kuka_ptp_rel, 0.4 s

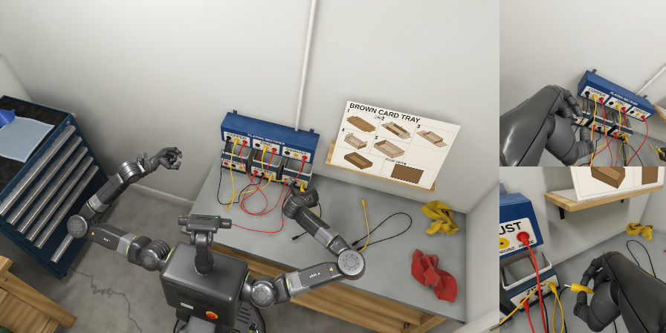R joints 132 59 -112 123 -125 79 -46, 546 -257 192, 51 31 -80, 58 -81 5, 1, tips 17 34 106, 20 56 108, 6 45 63, -10 43 56, -22 42 51. L joints 146 89 -96 123 103 -54 87, 426 259 372, 30 -85 -42, -94 -34 0, 10, tips 17 -29 106, 18 -65 108, 6 -43 74, -10 -40 66, -21 -39 59. Torso joints 196. Base. Camera -363 -320 1602, 56 20 -81, 32 -95 -1

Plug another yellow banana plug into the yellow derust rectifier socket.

R: PTP_REL {A1 -0.26, A2 -24.45, A3 1.47, A4 -19.08, A5 12.56, A6 20.12, A7 14.71}
R: GRIP(0.1)
R: SET_thumb({thumb_x 1.1, thumb_y 1.2, thumb_z -0.9})
R: SET_index({index_x 0.9, index_y -0.6, index_z -0.3})
L: PTP_REL {A1 -0.09, A2 0.04, A3 -0.07, A4 0.06, A5 -0.06, A6 0.09, A7 -0.01}
